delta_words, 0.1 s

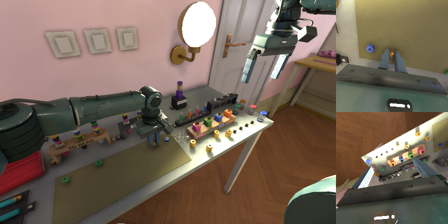R 303 177 436, 0 100 0, -96 0 -30, 110. L -55 429 376, 0 100 1, -86 1 -51, 15. Base. Camera 1208, 0 59 81, 100 0 0

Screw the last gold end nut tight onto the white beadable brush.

L left 2 up 18 ccw 1 close 15 B500500500
